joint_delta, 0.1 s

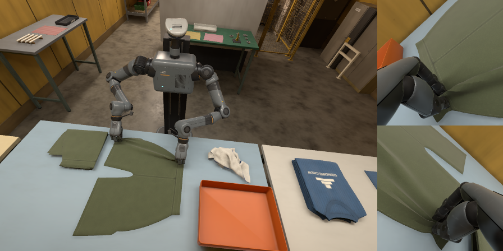R joints -20 57 -9 134 25 -62 42, 446 -319 19, 1 0 -100, 100 -3 1, 2, tips 16 34 124, 24 52 125, 6 54 125, -13 48 121. L joints 31 36 -50 108 15 -78 60, 578 81 18, 1 0 -100, -100 2 -1, 1, tips 18 -34 124, 24 -51 125, 6 -51 125, -13 -48 121. Torso joints 608. Base. Camera 1132 91 959, -67 3 -74, -4 100 8

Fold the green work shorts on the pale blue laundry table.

R512499492487501501498498t507542478i498475487m500486492r501500500 L504496498485501506498499t505460479i498525487m500512493r500500500 B500500500
